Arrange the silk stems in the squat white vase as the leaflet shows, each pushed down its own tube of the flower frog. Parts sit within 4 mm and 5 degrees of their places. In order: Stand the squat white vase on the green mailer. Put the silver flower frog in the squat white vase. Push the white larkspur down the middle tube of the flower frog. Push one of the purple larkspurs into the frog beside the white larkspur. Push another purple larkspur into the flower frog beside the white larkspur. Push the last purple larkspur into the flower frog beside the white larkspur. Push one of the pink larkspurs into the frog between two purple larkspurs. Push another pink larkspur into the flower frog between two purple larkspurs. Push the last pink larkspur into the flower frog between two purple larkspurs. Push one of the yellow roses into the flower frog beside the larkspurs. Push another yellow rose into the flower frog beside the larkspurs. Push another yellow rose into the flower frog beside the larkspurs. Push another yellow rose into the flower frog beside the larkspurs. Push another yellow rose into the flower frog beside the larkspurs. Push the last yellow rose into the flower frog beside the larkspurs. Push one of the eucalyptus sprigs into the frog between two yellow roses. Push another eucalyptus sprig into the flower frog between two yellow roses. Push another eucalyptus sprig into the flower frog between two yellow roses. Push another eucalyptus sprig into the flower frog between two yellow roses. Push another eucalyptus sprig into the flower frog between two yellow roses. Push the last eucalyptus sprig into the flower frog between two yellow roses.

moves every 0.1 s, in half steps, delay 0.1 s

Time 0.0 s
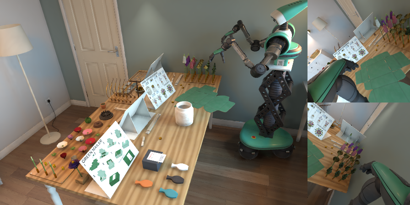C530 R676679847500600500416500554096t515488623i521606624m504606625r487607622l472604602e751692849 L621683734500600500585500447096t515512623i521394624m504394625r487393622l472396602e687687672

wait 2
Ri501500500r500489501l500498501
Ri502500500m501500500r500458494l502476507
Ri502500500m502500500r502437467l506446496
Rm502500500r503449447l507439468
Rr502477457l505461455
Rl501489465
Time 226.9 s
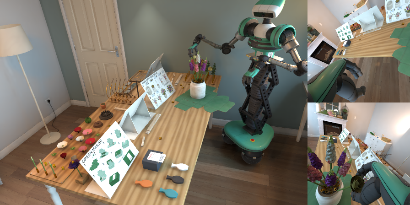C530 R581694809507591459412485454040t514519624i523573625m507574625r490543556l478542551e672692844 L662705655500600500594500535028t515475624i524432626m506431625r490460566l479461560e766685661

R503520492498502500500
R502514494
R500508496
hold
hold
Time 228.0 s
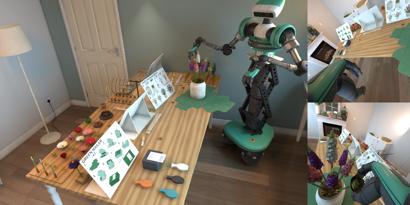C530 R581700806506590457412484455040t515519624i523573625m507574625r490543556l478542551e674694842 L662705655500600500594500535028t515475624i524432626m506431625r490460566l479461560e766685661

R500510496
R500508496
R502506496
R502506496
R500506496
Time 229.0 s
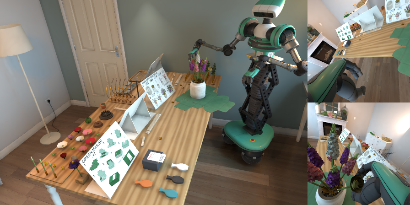C530 R581705803506590457412484455040t515519624i523573625m507574625r490543556l478542551e676696841 L662705655500600500594500535028t515475624i524432626m506431625r490460566l479461560e766685661

R502510496
R500510496
R500510496
R502508494
R502508494
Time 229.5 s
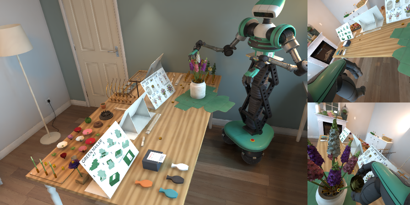C530 R581708802506590457412484455040t515519624i523573625m507574625r490543556l478542551e677697840 L662705655500600500594500535028t515475624i524432626m506431625r490460566l479461560e766685661

R502508496
R502510496t502519496m499490498
R500508496
hold
hold
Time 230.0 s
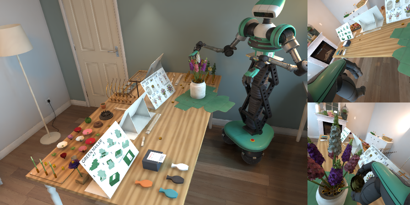C530 R581710801506590457412484455039t515519624i523573625m506574625r490543556l478542551e677697840 L662705655500600500594500535028t515475624i524432626m506431625r490460566l479461560e766685661

Rt501514497i500493499m500493498
R500504498t500505500i500498500m500498500
Rt500499500i500501500m500501500
Rt500498500m500501500
Rt500497500i500503500m500502500
Rt500497500i500503500m500503500
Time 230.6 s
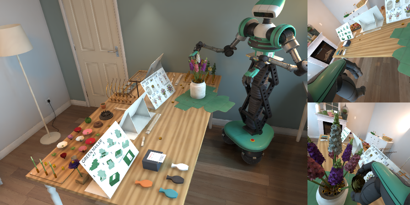C530 R581711801506590457412485455042t515517624i524574625m506575626r490543556l478542551e677697840 L662705655500600500594500535028t515475624i524432626m506431625r490460566l479461560e766685661

Rt500495500i500506500m500507500r500499501l500499501
Rt500495500i500506500r500497503l501498504
R500498500t500496500i500505500r500498506l500499503
Rl501498505
R500498502r500500503l500500503
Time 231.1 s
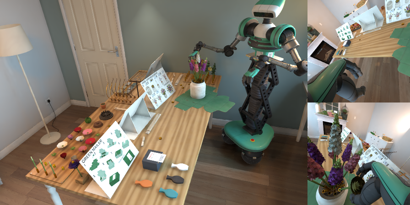C530 R581710801506590457412484455055t515512624i524581625m506582626r490540561l478541554e677697840 L662705655500600500594500535028t515475624i524432626m506431625r490460566l479461560e766685661

Rr500500502l500500503
Rr500500502l500500502
Rr500500502
R500492504r500500502
R499476510r500500502l501500501
R498454520502500500500
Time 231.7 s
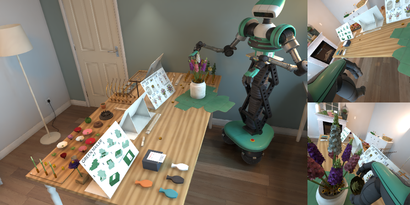C530 R581710801506590457412484455055t515511624i524582625m506582626r490540564l478540558e677697840 L662705655500600500594500535028t515475624i524432626m506431625r490460566l479461560e766685661

R496436532l500499501
R506430548504506498500l500499501
R521436565510514495500
R536448578514518493500
R544456581514520493500e523492536
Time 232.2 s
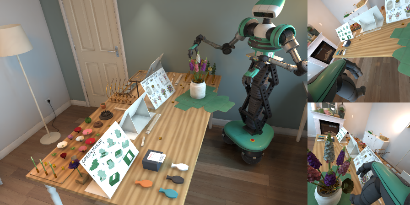C530 R582694812505592461410488459056t515511624i524582625m506582626r490540566l478539560e675692847 L662705655500600500594500535028t515475624i524432626m506431625r490460566l479461560e766685661

R546462583514522493500e524494532
R546464585516524493500
R544468581516522493500
R542472575516520493500
R537478563512518493500
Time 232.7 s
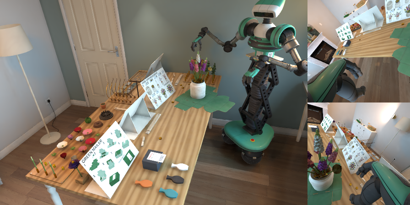C530 R594684835503596472403496478056t515511624i524582625m506582626r490540566l479539560e681690856 L662705655500600500594500535028t515475624i524432626m506431625r490460566l479461560e766684661

R528486546508512495500
R516494527
R507498512
hold
hold
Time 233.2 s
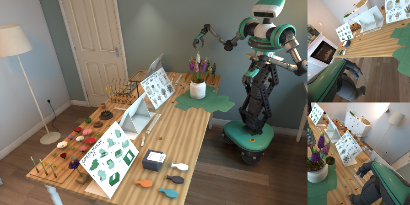C530 R600680846503597478401500486056t515511624i524582625m506582626r490540566l479539560e685689860 L662705655500600500594500535028t515475624i524432626m506431625r490460566l479461560e766684661

B500501500
B504507499
B511517498
B518529497
B524539497
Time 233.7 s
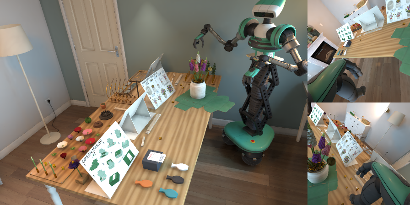C530 R600680843503597477401500487056t515511624i524582625m506582626r490540566l479539560e684689857 L661704652500600499594501534028t515475624i524432626m506431625r490460566l479461560e765684657

B529547496
B532550496
B531550495
B528546496
B524539496
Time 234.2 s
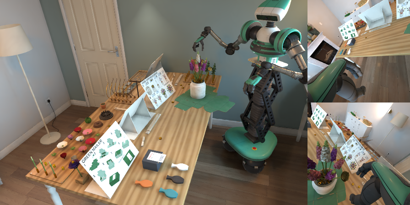C530 R593680809503598478401501488056t515511624i524582625m506582626r490540566l479539560e679689823 L652706618500600500594500533028t515475624i524432626m506431625r490460566l479461560e755684623

B519529497
B511518498
hold
hold
hold
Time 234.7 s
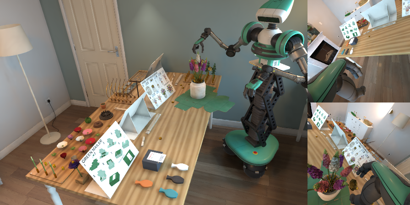C530 R592680801503598478401500489056t515511624i524582625m506582626r490540566l479539560e677689814 L649706609500600500595500532028t515475624i524432626m506431625r490460566l479461560e753684613

hold
hold
hold
hold
hold
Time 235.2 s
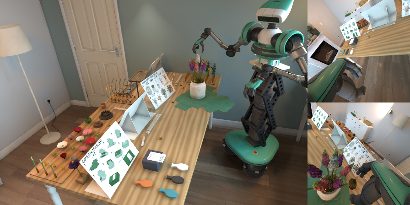C530 R592680801503598478401500489056t515511624i524582625m506582626r490540566l479539560e677689814 L649706609500600500595500532028t515475624i524432626m506431625r490460566l479461560e753684613

hold
R501502518502498500500
R500506532506494502500t500498500i500503500m500503499
R502526548508492501500t500496500i500505500m500504499
R505550562508492501500m500504500
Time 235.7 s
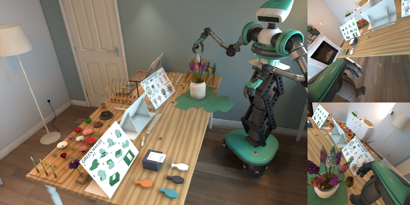C530 R592681807503598481401500486058t515511624i524583625m506583625r490540566l479539560e678688815 L649705610500600500595500532028t515475624i524432626m506431625r490460566l479461560e753684613

R509566572508494501500
R510570577508494501500
R512568579508492501500
R514566577510490503500
R518562579510490503500
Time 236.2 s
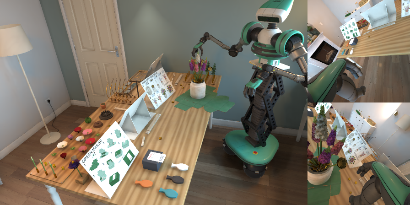C530 R594701829502599489403500478064t515508624i524586625m506587625r490540566l479539560e686690817 L649705610500600500595500532028t515475624i524432626m506431625r490460566l479461560e753684613

R522558583508492501500
R526554584508492501500
R528550586508492501500
R530548586508490501500
R532546584508490503500
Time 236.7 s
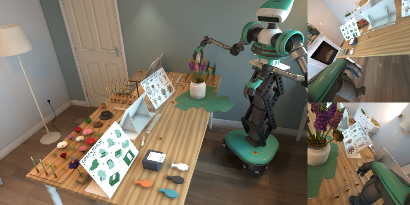C530 R600714851502600496404500470064t515508624i524586625m506587625r490540566l479539560e689689820 L649705610500600500595500532028t515475624i524432626m506431625r490460566l479461560e753684613

R530548576506492502500
R525550564506492502500
R517546541
R509536519504496502500
R502520506
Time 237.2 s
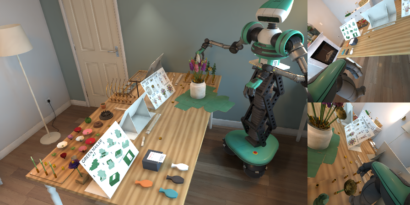C530 R606728868500600500407500463064t515508624i524586625m506587625r490540566l479539560e688685823 L649705610500600500595500532028t515475624i524432626m506431625r490460566l479461560e753684613

hold
hold
hold
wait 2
R500500498
hold
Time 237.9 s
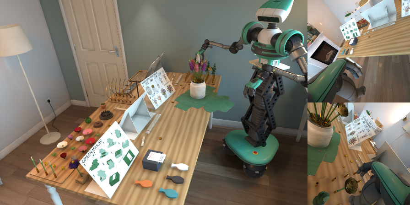C530 R606728868500600501407500463064t515508624i524586625m506587625r490540566l479539560e688685823 L649705610500600500595500532028t515475624i524432626m506431625r490460566l479461560e753684613

hold
hold
R502520498500500498500
R502538498t500504500i500496500m500497500
R500542498t500506500i500494500m500495500
R498536498i500494500m500495500
